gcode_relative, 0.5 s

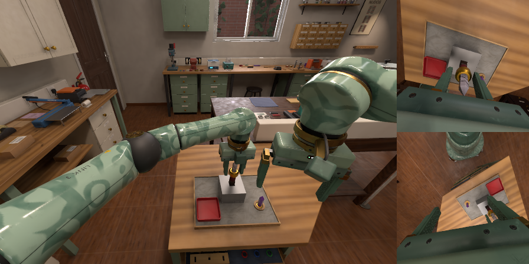R 406 -105 296, -1 0 -100, 0 100 0, 110. L 565 10 143, -1 -1 -100, 37 -93 1, 47. Base. Camera 149 24 580, 80 23 -56, 28 -96 0

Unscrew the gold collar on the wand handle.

T2 G91 G1 X-0.1 Y-0.9 Z0.1 A0.2 B-0.1 C10.3 S0.1
